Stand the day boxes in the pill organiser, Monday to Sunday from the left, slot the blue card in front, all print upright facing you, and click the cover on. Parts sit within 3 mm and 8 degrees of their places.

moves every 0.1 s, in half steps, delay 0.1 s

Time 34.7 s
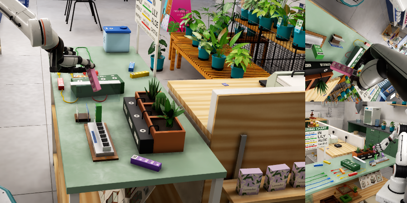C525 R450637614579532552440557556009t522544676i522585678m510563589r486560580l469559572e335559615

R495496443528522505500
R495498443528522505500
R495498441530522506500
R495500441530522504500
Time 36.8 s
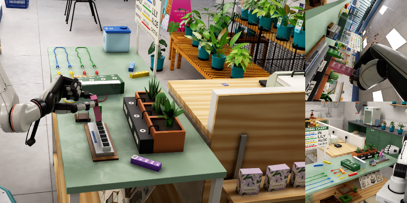C525 R459653576594511533470478593009t522544676i522585678m510563589r486560580l469559572e349591584

R498498504
hold
hold
hold
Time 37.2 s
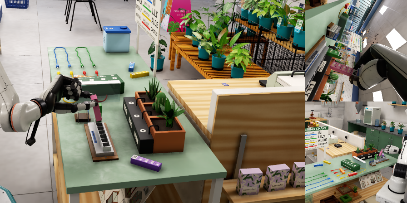C525 R459653576594511533470478593009t522544676i522585678m510563589r486560580l469559572e349591584

R499502510498500500500
R500504518498502500500
R501508522498504500500
R499514522
R501516528498502500500
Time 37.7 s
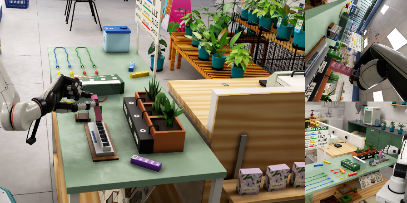C525 R459654579594511532471479593009t522544676i522585678m510563589r486560580l469559572e349589586

R502518532
R502518531
R499520522
R498516514
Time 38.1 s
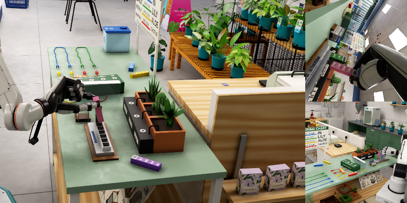C525 R460658585595511531472480594009t522544676i522585678m510563589r486560580l469559572e350588588

R497514508
R498510504
R498506500t503525491i504476491r500501499
R495502495
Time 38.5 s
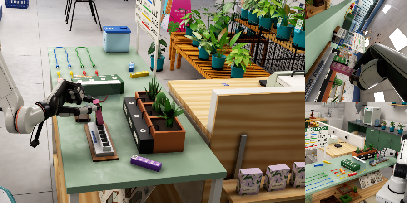C525 R460662586595511531472480594009t522544676i522585678m510563589r486560580l469559572e351589587

R491500491
R491498489496498503500
R495498489491498505500
R502496502483500510500
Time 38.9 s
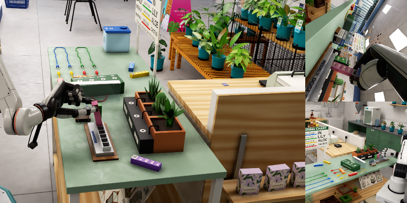C525 R459662585594513531472480594009t522544676i522585678m510563589r486561579l469559572e351589587

R508494515476500515500
R513490524472500519500
R513494524474502519500
R509496521478502515500
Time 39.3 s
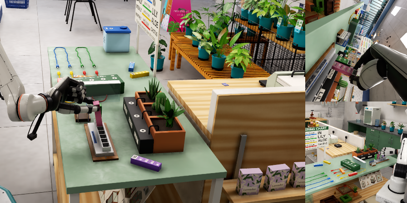C525 R461662587592526529472493596009t523544676i522585678m510563589r486561579l469559572e349582592

R508500519483500510500
R504500515491500505500
R501502510500500500500
hold
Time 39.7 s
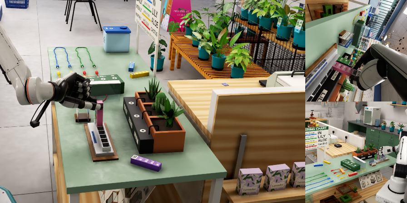C525 R463663590590536524473503596009t523544676i522585678m510563589r486561579l469559572e348577597

R498500504
hold
hold
R498500502502500498500t502518495i503481494
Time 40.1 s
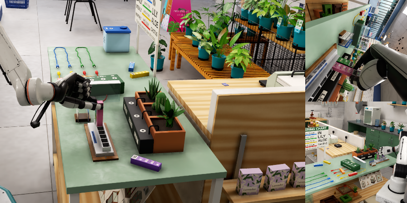C525 R463663591590536524473502596009t522544676i522585678m510563589r486561579l469559572e348577597

R496500502504500497500t501506498i501494498
Rt500499500i500501500
Rt500499500i500501500
Rt500499500i500502500
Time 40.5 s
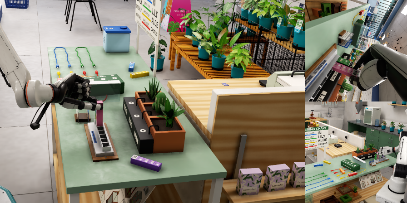C525 R463664591591534525473500596010t522543676i522586678m510563589r486561579l469559572e348578596

Rt500498500
Rt500494500i499507500m500499502r500499502l500499502
Rt500491500i499510499m500500503r500496504l500500504
Rt500494501i499508500m499499510r500498509l501497507
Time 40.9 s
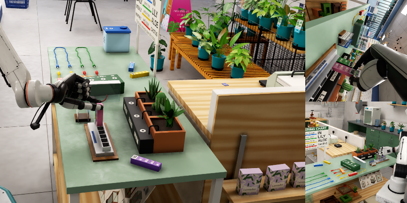C525 R463664591591534525473500596015t522540676i522589678m510563590r486560580l469559573e348578596

Rt500499501m499499507r500499506l502496506
R496496502t500504500i500498500m499499512r500500510l502497508
R482478502496498500500l501499505
R469460506488496499500t500509498i501491498m500501503r500500502l500501501
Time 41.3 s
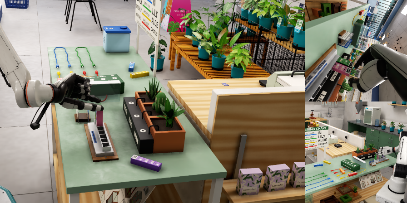C525 R463663591591534525473500596023t522536677i521598678m509561599r486557589l470555581e348578596

R473456525480488498500t500501500i500499500m500501502r500500501l500500501
R484468546474480499500t500505499i500495499m500500499r500500499l500500499
R497478558472474499500t501509498i501491498m500500496r500500496l501501497
R505484559474472499500t500498501i500500501m500500502r500500501l501500501
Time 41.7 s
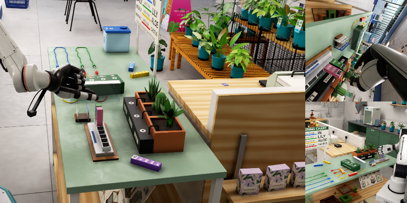C525 R457656596589536528466514593016t522541676i522594677m509562604r486557593l470555584e343570602

R509490558474472499500t500499501i500501501m500500502r500500502l501500502
R509492560474472497500t499493502i499506502l500500503
R509492560474472495500m500501502r500500501l500500501
R509494558476474497500i499502500
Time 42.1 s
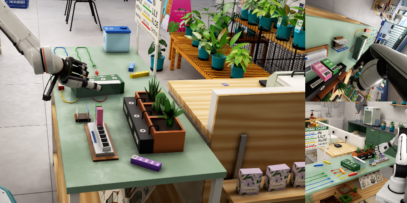C525 R459654610583541538448533579014t522542676i522592678m509561604r486557593l470556584e344567609

R511494556476474497500
R513496558476472495500
R513496558477472493500
R513496558475472493500
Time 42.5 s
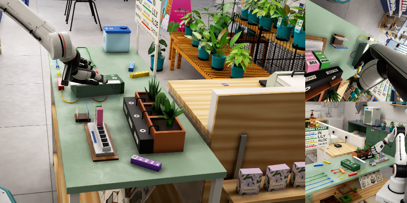C525 R461653622576546546435548559018t521539677i521594678m509562606r486557593l470555585e346566616

R513496558475474493500
R513498558477474493500
R513498558477472493500
R513498556477472493500
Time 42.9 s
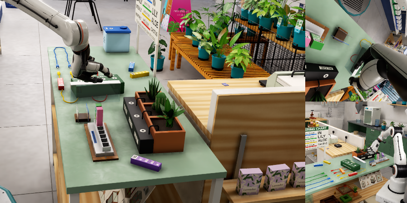C525 R464653636568551552428561534018t521539677i521594678m509562606r486557593l470555585e349566623

R513496558477472491500
R513498558477474491500
R515498560477474491500
R515498560477474489500
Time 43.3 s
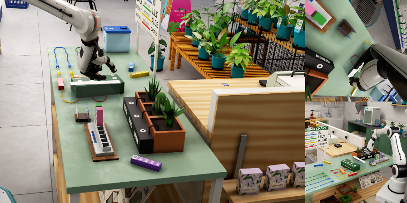C525 R467654648560557557428569507018t521539677i521594678m509562606r486557593l470555585e351567630

R513496560477472489500
R513496560479472489500
R515496560479474489500
R513498562477474489500
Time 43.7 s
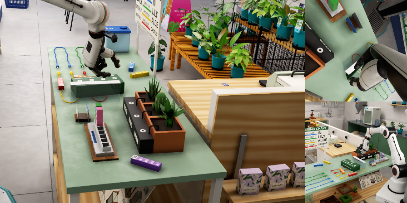C525 R471654664551563559436574477018t521539677i521594678m509562606r486557593l470555585e355569639

R513498562477474487500
R514496564479472487500
R513498562479474487500
R514498564478474485500
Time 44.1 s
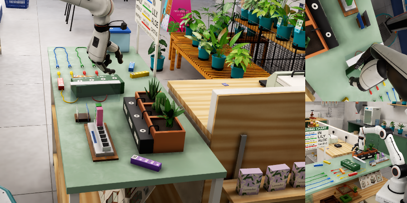C525 R473654676545568558448573455018t521539677i521594678m509562606r486557593l470555585e356571645

R514498566478474485500
R514496566479472487500
R514498564479474487500
R514498566480474485500
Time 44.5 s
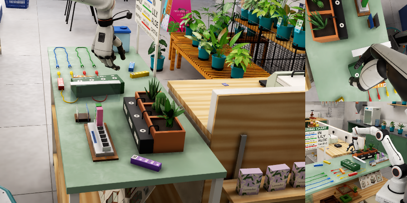C525 R477655690540573555467568434018t521539677i521594678m509562606r486557593l470555585e357574654

R514500570480474483500
R514498568480474483500
R514500568480474483500
R514502568480474483500
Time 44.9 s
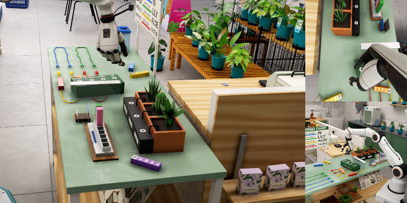C525 R480655705537578551489558419018t521539677i521594678m509562606r486557593l470555585e358578663

R514504570478474483500
R515506572478474483500
R516512570478476483500
R514516570480476483500
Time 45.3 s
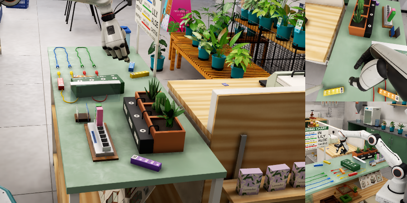C525 R483656720537582545513543411018t521539677i521594678m509562606r486557593l470555585e359584673

R514520570480476483500
R514526566478476483500
R512536564476476483500
R511546560476476485500
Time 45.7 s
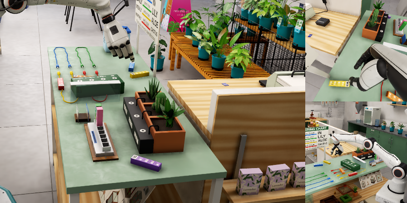C525 R487661735538585537534525409018t521539677i521594678m509562606r486557594l470555585e361594682

R508558547475478487500
R508564533475480489500
R504560519481484492500
R501550506489490495500
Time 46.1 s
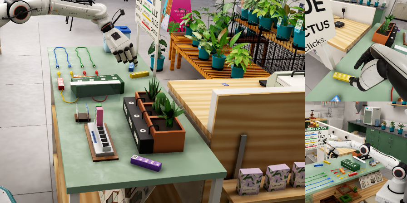C525 R489674745540588527551503414018t521539677i521594678m509562606r486557594l470555585e361607691

R500526500494496497500
R498506498
hold
hold
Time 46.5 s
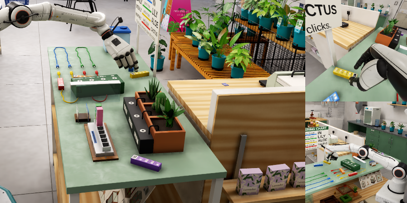C525 R489681747541588523554497416018t521539677i521594678m509562606r486557594l470555585e362611692

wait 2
R498498496
R499498494
R499498494
hold
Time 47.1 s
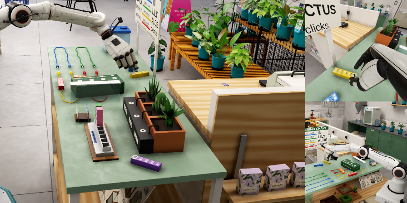C525 R489681746541588523554497416018t521539677i521594678m509562606r486557594l470555585e361610692

hold
R500508496
R503520494
R502530496500502500500
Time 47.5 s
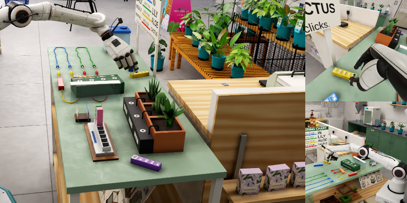C525 R489682745541588523554497416018t521539677i521594678m509562606r486557594l470555585e362610692

R500530498
R498526498
R498518498
R498508498
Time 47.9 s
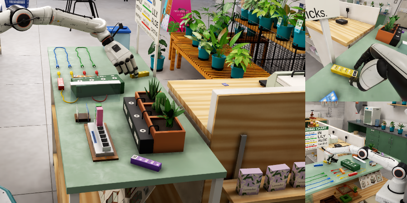C525 R490689745541588523553497415018t521539677i521594678m509562606r486557594l470555585e363614693

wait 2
Rt500503500i500497500
Rt500506500i500495500
Ri500495500
R498498498t500505500i500495500
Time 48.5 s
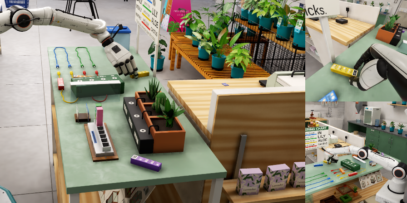C525 R490689745541588523553497416014t521542677i522592678m509562606r486557594l470555585e363615693

Rt500504500i501495500
Rt500504499i501495499m500500499
Rt501514495i502486495m500500496r500501497l500501497
Rt502523492i503477492m500499495r500500496l501500496
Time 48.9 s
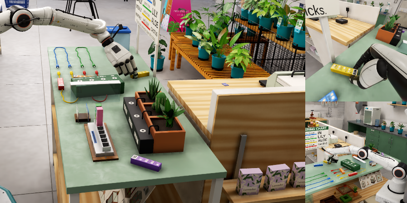C525 R490689745541588523553497416009t522545677i522589679m509562606r486557594l470555585e363615693

Rt502526491i504476491m500500495r500500496l501501496
Rm500500495r500500496l501501496
Rm500500496r500500496
Rm500500496r500501496l500501497
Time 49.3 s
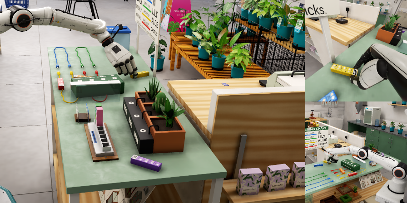C525 R490690745541588523553497416007t522546676i523587678m509562600r486557589l470557580e363615693

Rm500500496r500501496l500501497
hold
Rm500500496r499501496l500501497
Rm500500496r499501496l500501497
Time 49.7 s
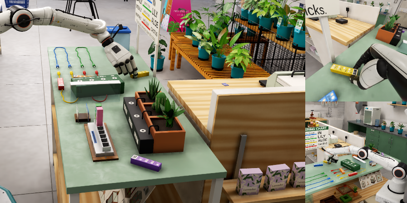C525 R490690745541588523553497416007t522546676i523587678m509562595r486558584l470558576e363615693

R498498500
Rt503525492m500501497r500502498l500501498
hold
hold
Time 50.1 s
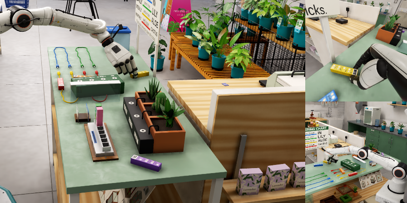C525 R490690745541588523553497416007t522546676i523587678m510563590r486560580l469560573e363615693

R493476495
R487452490
R478434485
R468436480
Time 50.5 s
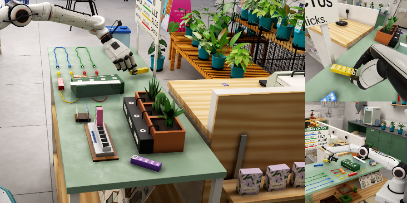C525 R488683744542588523554497416008t522546676i523587678m510564589r486560580l469560572e361609692

R462436479
R464440480
R470454482
R478466485
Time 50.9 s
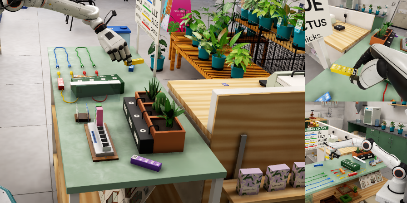C525 R481670741542588523554497416008t522546676i523587678m510564589r486560580l469560572e355592688

R487482492
hold
hold
hold
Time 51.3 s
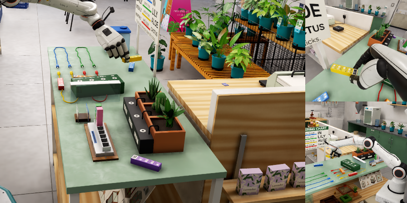C525 R479667739541588523554497416008t522546676i523587678m510564589r486560580l469560572e353588686

B500499500
B497493500
B493481500
B488467500
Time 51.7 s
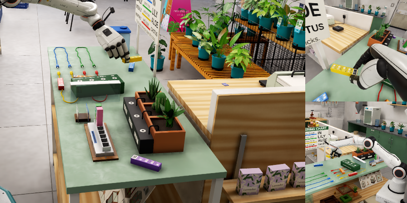C525 R479667738541588522553497416008t522546676i523587678m510564589r486560580l469560572e353588685

B485456500
R501498494 B482448500
B480445500
B480444500
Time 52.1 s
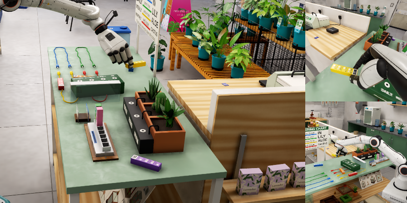C525 R485667717541588523553497415008t522546676i523587678m510564589r486560580l469560572e359588667

B481448500
B484456500
B488466500
B493478500
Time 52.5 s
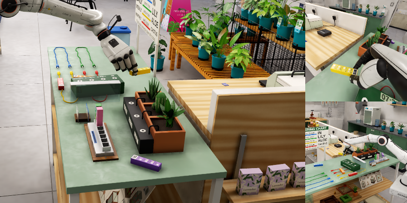C525 R491667695541588523554497416008t522546676i523587678m510564589r486560580l469560572e365588644

hold
hold
Rt504525492r499501499
hold
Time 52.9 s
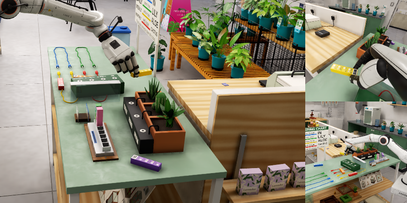C525 R492667692541588523554497416008t522546676i523587678m510564589r486560580l469560572e366588638

hold
hold
hold
R499470494512508501500
R497444490524518503500
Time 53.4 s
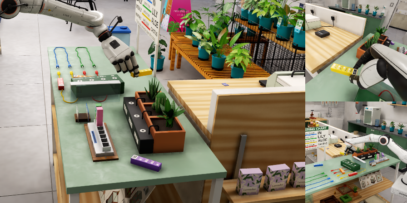C525 R492667691541588523553497416008t523547676i523587678m510564589r485561579l469560572e366588638

R494428483530522506500
R492432479529520508500
R491434471529520510500
R488438462529522512500
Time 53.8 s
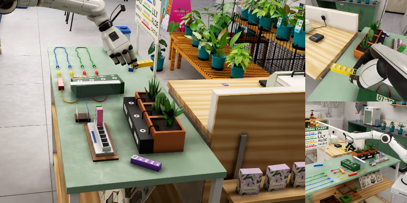C525 R491654689542584534540516410008t523547676i523587678m510564589r485561579l469560572e365582633

R485442454529522512500
R482448449527522513500
R479456443526524515500
R479464439526524515500
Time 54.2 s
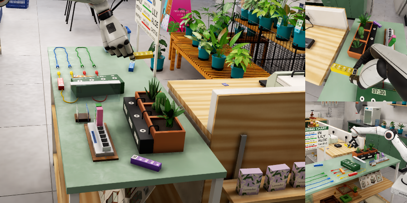C525 R488641681542579544523538410008t523547676i523587678m510564589r485561579l469560572e362574625

R478474435524522517500
R478478435524522517500
R478482433524524517500
R478486433524524519500
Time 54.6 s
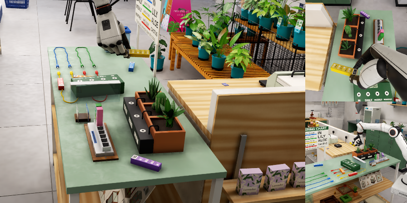C525 R484635668542574552501557418008t523547676i523587678m510564589r485561579l469560572e359567616

R476492435524522519500
R475496437522522519500
R475496437522524519500
R477498437522524517500
